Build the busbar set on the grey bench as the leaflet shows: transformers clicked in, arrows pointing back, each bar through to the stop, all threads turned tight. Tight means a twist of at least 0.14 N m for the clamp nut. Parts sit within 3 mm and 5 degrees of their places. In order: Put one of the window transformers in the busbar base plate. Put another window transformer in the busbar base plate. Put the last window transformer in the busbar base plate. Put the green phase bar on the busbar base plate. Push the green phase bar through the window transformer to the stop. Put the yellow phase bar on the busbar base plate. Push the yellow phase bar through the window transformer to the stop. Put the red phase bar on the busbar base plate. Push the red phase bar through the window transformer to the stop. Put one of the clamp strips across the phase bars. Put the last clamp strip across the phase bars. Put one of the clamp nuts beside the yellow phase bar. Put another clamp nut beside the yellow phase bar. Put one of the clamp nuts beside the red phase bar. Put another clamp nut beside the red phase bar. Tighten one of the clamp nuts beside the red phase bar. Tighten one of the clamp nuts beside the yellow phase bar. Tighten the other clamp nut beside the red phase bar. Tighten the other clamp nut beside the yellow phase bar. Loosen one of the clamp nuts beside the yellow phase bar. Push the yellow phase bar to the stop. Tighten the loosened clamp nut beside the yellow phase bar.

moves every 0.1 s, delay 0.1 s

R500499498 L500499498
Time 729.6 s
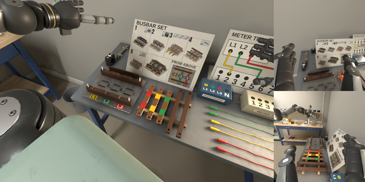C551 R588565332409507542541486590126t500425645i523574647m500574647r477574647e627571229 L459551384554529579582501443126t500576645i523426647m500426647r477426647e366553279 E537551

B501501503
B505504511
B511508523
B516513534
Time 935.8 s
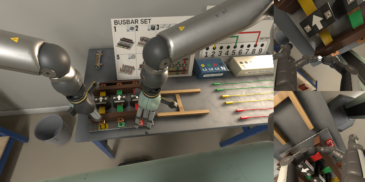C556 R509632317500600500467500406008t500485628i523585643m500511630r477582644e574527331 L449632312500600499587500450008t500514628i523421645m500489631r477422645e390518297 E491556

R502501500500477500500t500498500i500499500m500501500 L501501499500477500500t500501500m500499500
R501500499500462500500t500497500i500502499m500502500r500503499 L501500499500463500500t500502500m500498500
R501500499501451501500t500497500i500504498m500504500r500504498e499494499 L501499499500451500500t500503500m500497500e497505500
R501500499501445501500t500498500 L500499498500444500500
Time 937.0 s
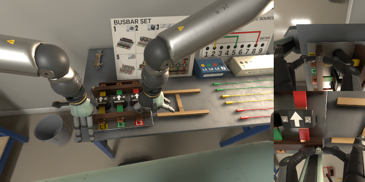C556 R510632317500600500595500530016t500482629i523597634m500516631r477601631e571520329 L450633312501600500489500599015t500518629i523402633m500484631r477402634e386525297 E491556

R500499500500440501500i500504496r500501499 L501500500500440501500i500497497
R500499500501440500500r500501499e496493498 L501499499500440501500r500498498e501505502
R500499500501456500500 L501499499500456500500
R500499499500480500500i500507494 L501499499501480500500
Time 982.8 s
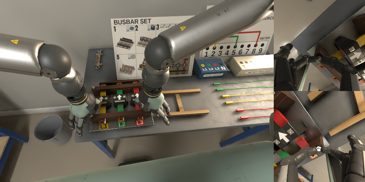C556 R510632317500600500592500461008t500486629i523581643m500511631r477589639e573524330 L450633312500600500562500579007t500513629i523422644m500489631r477421645e387524298 E491556

Rt500519486i500498501m500471475 Lt500482486i500500501m500528476r500501500
Rt500509495i500499500m500485491r500501500 Lt500491495m500515491
R500499499t500499500i500501500m500499500r500505497 L500498499t500501500i500501500m500501500r500499500
Rm500501500 Li500501500m500499500r500499500
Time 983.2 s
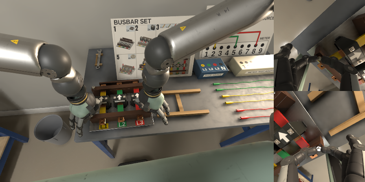C556 R510632317500600500592500460008t500485629i523579644m500511631r477585642e574524330 L450633312500600500562500579007t500513629i523421645m500489631r477422645e387524298 E491556

R500498499t500499500 L500498499t500501500
R500488501500499500500t500498500m500502500 L500489501t500502500m500498500
R500475504500496500500t500497500i500501499m500503500r500501499 L500475505500499500500t500503500i500495497m500497500r500496498
R499477515500482500500t500495500i500511493m500506500r500507495 L499477519500494500500t500505500i500488494m500494500r500489494
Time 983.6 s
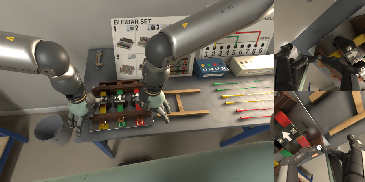C556 R510629318500600500592500462010t500484629i523580644m500512632r477588640e574523329 L450630312500600500561500579009t500515629i523422645m500488631r477421645e387523297 E491556

R497489528501464500500i500515491m500506499r500510493 L497489537500488500500t500505500i500483491r500486492
R496499537501454500500i500516490r500510493e496495499 L496500549500484500500t500503500i500487492r500487491e511503510
R495502541500451500500t500499500i500512492r500508494e492495500 L495503553500483500500i500488491r500488491e515504513
R495502540500450501500i500508494r500505496e490497501 L496502549500485500500i500492493r500490493
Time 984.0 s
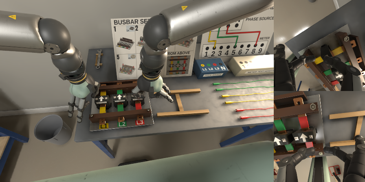C556 R509625333500600499597500523020t500480629i523598633m500518631r477599632e574518327 L448626333500600499543501590019t500519629i523404635m500482631r477405635e390521298 E491556

R496502539501450501500e488496501 L496502541501487500500i500494495
R496502536501453501500 L497501530501490500500i500497497r500497497
R496501531501459500500i500501499r500501499 L499500518501494500500
R498501523501469500500 L500500509501497500500i500499499r500497497
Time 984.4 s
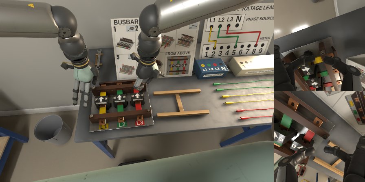C556 R507626349500600499560501580021t500480629i523602630m500518631r477602630e568516328 L447627347500600499529500596020t500520629i523399630m500482631r477401632e395523302 E491556

R499500514501481501500
R500500506501491501500 L500499499r500496496
Lr500496496
hold
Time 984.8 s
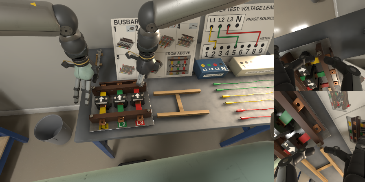C556 R506626353499600500545500589021t500480629i523601630m500518631r477602629e567516328 L446627348500600500528500596020t500520629i523398629m500482631r477400632e395524302 E491556

R500499499500500500500
hold
hold
R500504499 L500504499
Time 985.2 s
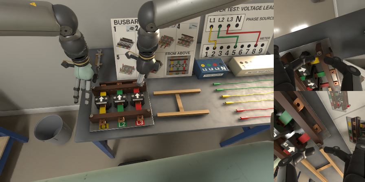C556 R506626353499600500545501589021t500480629i523601630m500518631r477602629e567516328 L446627348500600500528500596020t500520629i523398629m500482631r477400632e395524302 E491556

R500510499 L499511499
R501513499500501499500 L499514499500499501500
R501511499 L499511499
R500507499 L500507499500500500500
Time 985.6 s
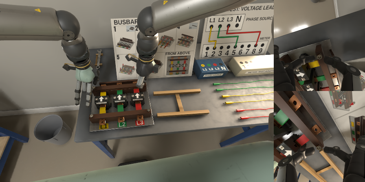C556 R507630354500600500545500589021t500480629i523601630m500518631r477602629e566518329 L446632348500600500527500596020t500520629i523398629m500482631r477400632e396526303 E491556

hold
hold
hold
hold
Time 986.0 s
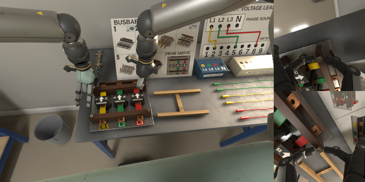C556 R506632354500600500545500589021t500480629i523601630m500518631r477602629e566519329 L446633348500600500528500596020t500520629i523398629m500482631r477400632e396527304 E491556

R501499499500501501500t500503500m500498500 L500499499500501500500t500497500m500503500r500497497
R501499499500502501500t500505500m500495500 L500499499500502500500t500495500m500505500
R501499498500503500500 L501499499500503500500t500495500m500505500
R500499498500505500500t500504500m500495500 L501499499500505500500t500496500m500505500
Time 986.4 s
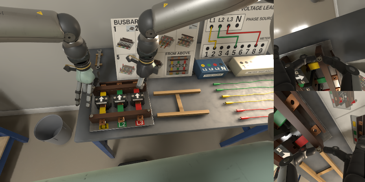C556 R507632353499600500547501588015t500483629i523601630m500516631r477602629e566520329 L446633348500600500529500596014t500517629i523398629m500485631r477401632e396527304 E491556

R500499499500508500500t500499500m500495500 L500499499500508500500t500497500m500505500
R501499500500512500500m500495500 L500499499501511500500t500500499m500503498r500497497
R501499500500520500500m500498500 L500499499501520500500t500497497i500502502m500507495r500499499
R500500499500530500500t500503498i500500499m500496497r500499501 L500500500500530500500t500494495i500505504m500512492r500502502
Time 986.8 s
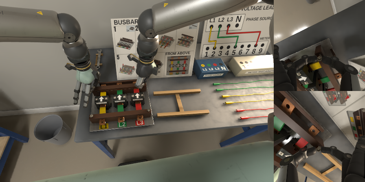C556 R507631354500600500560500580010t500483630i523601630m500511631r477602629e567520330 L446633348500600500543500590010t500515629i523398629m500487631r477401633e396526304 E491556

R500500498500542499500t500507496i500497502m500492494r500494505 L501499500500542500500i500506505m500512493r500505504e508490501
R501500498500552500500t500509495i500495504m500488492e502511503 L501499500500552499500t500493496i500506505m500513493r500506504
R501499498500557500500i500495504r500494505 L501499500500557499500i500506505r500506504
R500499499500558500500i500496503m500487492r500494505 L501499499500559500500t500494497i500507505r500506504
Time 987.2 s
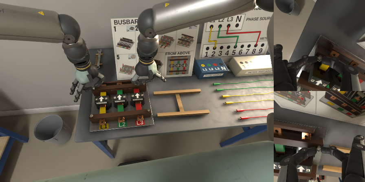C556 R507632353500600500599500515008t500485628i523593637m500511630r477597634e570525331 L446633348500600500594500534008t500514628i523405635m500488630r477409638e399521304 E491556

R500499499499559500500t500508496i500497502r500493505 L501499499500560500500i500507504r500507504e506495501
R500499499500559500500i500498501r500493505 L501499500500559499500i500507504r500506504
R500499500500559500500r500495504e501510502 L501499499500558499500i500507504r500505503
R500499500500555500500i500501499r500494503 L501499499500555500500i500507504r500504502
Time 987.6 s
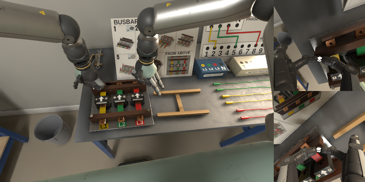C556 R507631353500600500581500442008t500485628i523587641m500511630r477590639e571530332 L446633348501600500591500458008t500514628i523413640m500488630r477415642e400519303 E491556

R500499500500535500500r500498501 L501499499500535500500i500507503r500502501
R500500500500512500500 L501499499500512500500i500506503r500502501
hold
hold
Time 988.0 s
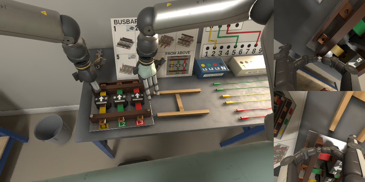C556 R507631353500600500550500413008t500485628i523584643m500511630r477583644e572532332 L446632348500600500565500424008t500514628i523420644m500488630r477418644e403515303 E491556

R500500500500496500500t500505497i500504498m500490494 L500500499500496500500t500495498m500510495
R500500499500491500500t500502499i500501499m500496498r500502499 L500500499500491500500t500498499m500504498
R500500499500477500500t500499500i500499500m500501500r500501500 L500500500500477500500t500501500i500499499m500499500r500499500e495511503
R500500500500462500500 L500499500500463500500e488519503
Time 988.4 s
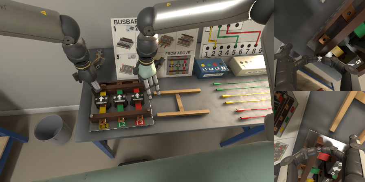C556 R506631353500600500558500419008t500485628i523585642m500511630r477583644e572532332 L446632348500600500573500431008t500514628i523422645m500488630r477418644e403516303 E491556

R500500500501451500500t500498500i500500501m500502500 L500499499500451501500t500501500m500499500
R500500499501444500500t500498500i500502499r500499500 L500500498500444501500t500501500m500499500r500501500
R500500499500441500500t500497500i500504498m500503500r500503498 L500500498500442501500t500503500m500498500
R500499499500440500500t500497500m500503500r500502499 L500499499500441501500
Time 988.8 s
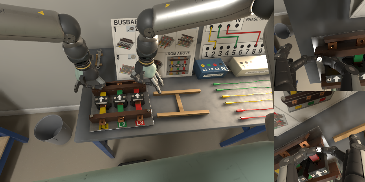C556 R506632353500600500598500481012t500483628i523585642m500513630r477583644e570528331 L446633348500600500600500500012t500515628i523421644m500486631r477418644e398523304 E491556

R500499499500441501500t500498500i500503498e493487497 L500499499500441500500t500502500m500499499
R500499499500441501500t500500501i500508494r500510493 L500499499501441500500t500500501i500496498r500496498
R500499499501441500500i500509493r500509494 L501499498500440501500i500490495m500499500r500489493e500507502
R500499499501445500500i500510492r500513490 L501499498500445501500i500489494r500488492
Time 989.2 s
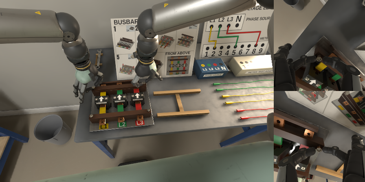C556 R506632353500600500577500564017t500482629i523591638m500516630r477590640e568523330 L446633348500600500564500577015t500517628i523419643m500485630r477416643e394529304 E491556

R501499500500465500500t500501500i500508493r500508494 L501499499500465500500i500489494r500489492
R501500499500488500500i500506495 L500500499500487500500i500490494r500490493
Ri500504497r500504497 Li500491494r500492494
Rr500504496 Li500493494r500495496
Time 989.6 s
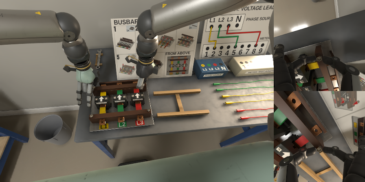C556 R506632353500600500544500590016t500482629i523601630m500516630r477599633e566519329 L446633348500600500526500597015t500517629i523404635m500484630r477402633e394531304 E491556

Rt500502500m500498500 L501499499500501500500t500498500i500495495m500502500r500497497
Rt500505500m500495500 Lt500495500m500505500
R501499499500502500500 L500499498500502500500
R501499499500503500500t500502500m500495500 L500499498500503500500t500496500m500500499
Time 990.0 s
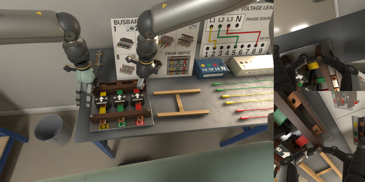C556 R506632353500600500545500589011t500485629i523603629m500513631r477598633e566519329 L446633348500600500527500596010t500515629i523398629m500486631r477398629e394531304 E491556

R500499500500505500500t500500499m500498499 L500500499500504500500t500500499m500503498
R500499500500508500500t500503497i500498502m500494496r500502498 L500500499500507500500t500497497i500501502m500508496r500504504
R501499499500512500500t500507495i500495504m500489493r500499501 L500500499500512500500t500494496i500504503m500512494r500506505
R501499499500520500500t500508495i500493506m500488493r500496503 L500499499500520500500t500493496i500506505m500513494r500506505
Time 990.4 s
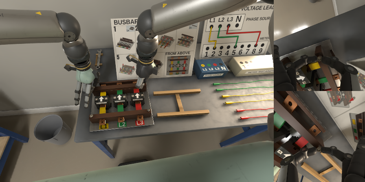C556 R506632353500600500553500585008t500485629i523601630m500511630r477597634e566520329 L446633348500600500535500594008t500514628i523398629m500488630r477399630e394531304 E491556

R500500499500529500500t500508496i500494505r500495504 L500499499500530500500i500506505r500506505e505492501
R500500499500542500500i500494505r500495504 L500499499501543500500t500492496i500506505m500513493r500506505
R501500499500554500500i500493505r500495504 L500500499501554500500i500507505r500507505
R501500499500559500500e504512503 L500500500500558499500i500507504r500506504
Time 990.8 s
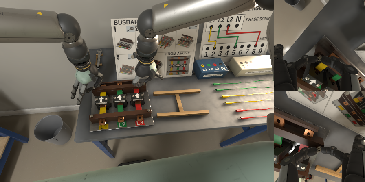C556 R506632353500600500593500537008t500486628i523593638m500511630r477592638e569525331 L446633348500600501584500554008t500514629i523407636m500488630r477408638e396527304 E491556

R500500499500559500500 L500500500499559499500i500507504e510487501
R500500499500559500500t500508496i500497502 L500500500500559500500i500507504r500505503
R500500499499560500500i500496502 L501500500500560500500i500506504r500505503
R500500499499559500500 L501500500500560500500i500506503r500505503
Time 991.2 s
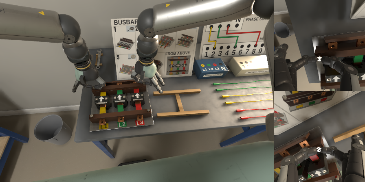C556 R506632353500600500592500461007t500486629i523589640m500511630r477588641e571528332 L446633348500600500598500480007t500514629i523414641m500488630r477413641e398522304 E491556

R500500499499555500500 L500500499500556499500i500506503
R500500499500535500500i500496502m500488493e500505501 L500500499500535499500i500506503r500502501
hold
R500500499500502500500i500495502r500501499
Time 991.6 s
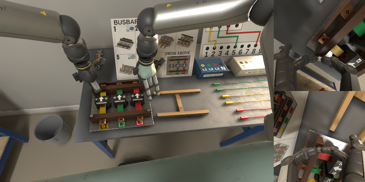C556 R506632353500600500551500414007t500486629i523584642m500511630r477588641e572533332 L446633348500600500566500425007t500513629i523421644m500488630r477417643e401518304 E491556

L500500499500500500500r500502501
Ri500496502
R500500499500499500500t500506497i500498501m500491495 L500500499500499500500t500494496m500509495
R500500499500496499500t500502499i500501500m500497499r500502499 L500500500500496500500t500498499m500503499r500499500
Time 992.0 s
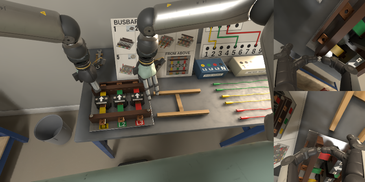C556 R506632353500600500550500414007t500486629i523579645m500511630r477585643e572533332 L446633348500600500566500425007t500514629i523422645m500488630r477418644e401518303 E491556

R500500499500491500500t500499500i500502499m500501500 L500501500500491500500t500501500m500500501
R501500499500478500500 L500501500501478500500m500499500e500504502
R501500499500463500500t500498500m500501500 L500500499501463501500t500501500m500499500e493513502
R500500499501451500500m500501500 L500499499500451501500t500501500m500499499
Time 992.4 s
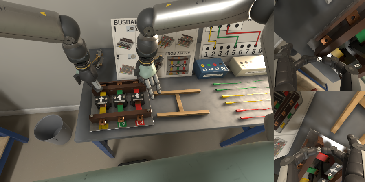C556 R506632353500600500570500428009t500485628i523581644m500512630r477586642e571532332 L446633348500600500582500443010t500515629i523422645m500487631r477417644e401518304 E491556

R500500499501445500500t500497500i500502499m500503500r500501499 L499500499500444500500t500503500m500498499
R500500499500442500500t500497500m500503500 L500499499500441500500m500498499r500500499
R500499500500441500500e492488498 L501499498500441500500t500502500m500498500
R500499500501441501500t500499500i500505497r500506496 L501499499500441501500i500495498r500496497
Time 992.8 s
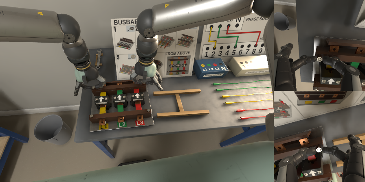C556 R506632353500600500600500503015t500482628i523582643m500515630r477584643e570528331 L446633348500600500598500522015t500517629i523422645m500485630r477418644e396525304 E491556

R500498499501440501500t500501500i500512492r500509494 L501499499500441501500t500500501i500487493r500488493e498511502
R501499499501441500500i500513491r500515490 L501499499500442500500t500499500i500486492r500487491
R501499499500445500500i500511492r500511492 L500499499500446500500t500499500i500487491r500488492
R500499499500466500500i500507495e492491498 L500499499500466500500i500488491r500492493
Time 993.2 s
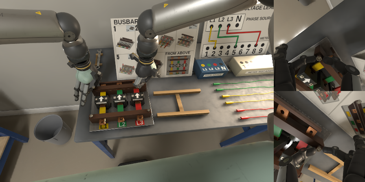C556 R506632353500600500561500579016t500483628i523593636m500516630r477592638e567522330 L446633348500600500546500589015t500517629i523410639m500484630r477406636e394530304 E491556

R500499500500488500500r500509492 L501499498500487500500i500491493
R500499499i500503498 Li500493495r500493494
Ri500503498r500508493
Ri500503498r500506495 L500500499i500498498r500496496
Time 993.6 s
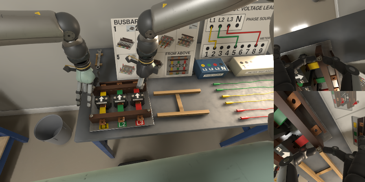C556 R506632353500600500544500590015t500483628i523599632m500516630r477597634e566519329 L446633348500600500526500597015t500517629i523399630m500484630r477401632e393532304 E491556

Ri500503498r500503498 Lr500498498
Rr500503497 Lr500498498
L500500499r500497498
Li500499500r500496497
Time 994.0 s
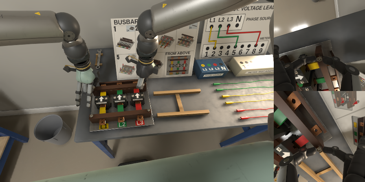C556 R506632353500600500544500590015t500483628i523603629m500516630r477601630e566519329 L446633348500600500526500597015t500517629i523398629m500484630r477400631e393532304 E491556

Lr500498498
hold
hold
Rt500503500m500497500 L500499499500501501500t500497500m500503500
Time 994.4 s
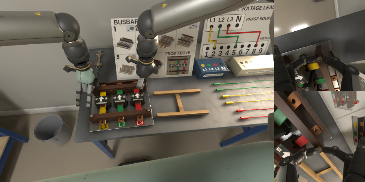C556 R506632353500600500544500590015t500483628i523603629m500516630r477603629e566519329 L446633348500600500526500597015t500517629i523397629m500484630r477399631e393533304 E491556

R501499499500502500500t500504500m500495500 L500499499500502501500t500495500m500505500
R501499499500504500500t500504500 L501499499500503500500
R501500499500505500500t500499500m500495500 L501499499500505500500t500501500m500501500
R500500500501507500500t500499500m500499500 L500499499500508500500t500498498i500501501m500505497r500499499
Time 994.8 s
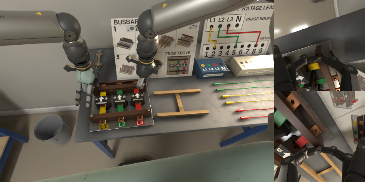C556 R506632353500600500548500588009t500485629i523603629m500512631r477603629e566519329 L446633348500600500530500595010t500514629i523397629m500487631r477399631e394532304 E491556

R500500500500511500500t500503498i500498501m500495497r500498502 L500499499500511500500t500495496i500504504m500510494r500502502
R500500499500520500500t500507497i500495504m500491494r500494505 L500499499501520500500t500493495i500508506m500512492r500506505e503494500
R501499499500530500500t500508496i500494505m500488493r500494505 L501499499501530499500t500493496i500507506m500511494r500507506
R501499499500543500500i500494505r500494505 L501499499500542499500t500492496i500506505m500512494r500507505
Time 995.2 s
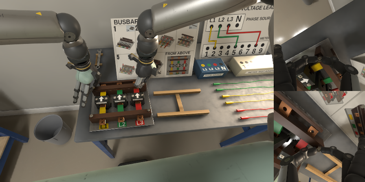C556 R506632353500600500567500574008t500485628i523599632m500511630r477599632e567521330 L446633348499600500552500585008t500514628i523403634m500488630r477403634e394531304 E491556

R501500499500554500500t500508496i500494505m500488493r500494505 L500499499500553500500i500507505r500505504
R500500498500557500500i500493505r500493505 L500499499500558500500r500503502e509486501
R500500498500559500500i500493504r500493505 L500500499500559500500
R500500499499559500500t500508496i500493504r500493504e502512503 L500500499500559500500i500505503
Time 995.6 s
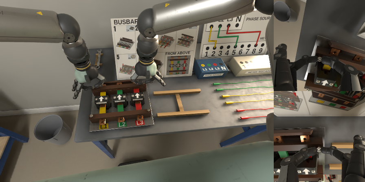C556 R506632353500600500600500504007t500486628i523592638m500511630r477592638e569526331 L446633348500600500597500523008t500514628i523410639m500488630r477411640e396526304 E491556

R500500499499558500500i500493504r500493504 L500500499500559499500i500505503r500501501
R500500499500559500500i500493504r500494503 L500500499500559499500
R500500499500555500500i500493504m500487493r500494503 L500500499500554500500i500504502r500502501
R500500499500534500500 L500500499500534500500r500501500
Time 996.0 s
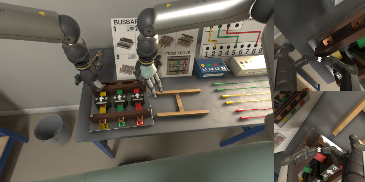C556 R506632353500600500567500426007t500486629i523583643m500511630r477584642e572531332 L446633348500600500580500440008t500514628i523415642m500488630r477412640e399521304 E491556

R500500499500512500500i500496502r500495502 L500500499500512500500
Li500503501r500503501
Lr500505503
Rt500506497m500490495 Lt500494497m500509495r500504502
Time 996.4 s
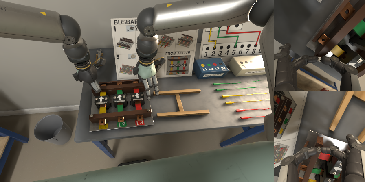C556 R506632353500600500550500414007t500486629i523579645m500511630r477578645e572533332 L446633348500600500566500425008t500514628i523419644m500488630r477415642e401519304 E491556

R500500499500496500500t500502499m500496498r500501500 L499500499500497500500t500498499i500499500m500503498r500499500
R500500499500491500500t500499500i500501500m500501500 L499500499500491500500t500501500i500498499m500500501r500496498e501501501
R500500499500477499500 L499500499500477500500m500499500
R500500499500463499500t500499500m500501500e495490499 L500499499501463500500t500501500m500499500
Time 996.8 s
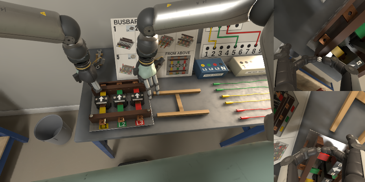C556 R506632353500600500559500419009t500485628i523579645m500512630r477579644e572533332 L446633348500600500574500432010t500515628i523419644m500488631r477414642e400519304 E491556

R500500499500451500500t500498500m500501500 L500499499501452500500t500501500
R500500499500444500500t500497500m500503500 L500499499500445500500t500502500m500498500
R500500499500442500500t500497500 L500499499500442500500
R500499500501441501500t500497500e493488498 L500499499500441501500
